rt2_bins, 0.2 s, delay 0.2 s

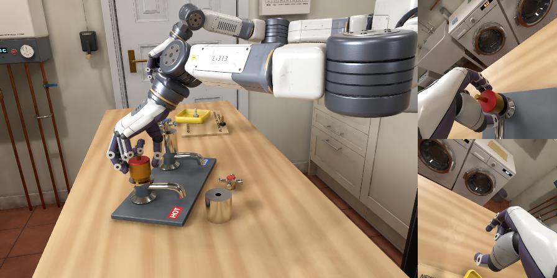R 759 -75 183, 3 3 -100, 98 21 3, 30, tips 15 15 124, 15 78 125, 6 44 74, -10 40 66, -21 39 60. L 631 391 95, 0 0 -100, -90 -44 0, 45, tips 15 -17 124, 24 -77 125, 7 -77 126, -10 -40 66, -22 -39 59. Base. Camera 340 941 368, 24 -91 -35, -97 -24 -4

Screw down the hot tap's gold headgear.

0 128 128 128 128 128 128 174 128 128 128 128 128 128 128 128 128 128 128 128 128 128 128 128 128 128 128 128 216 135 128 128 128 128 128 128 128 128 128 128 128 128 128 128 128 128 128 128
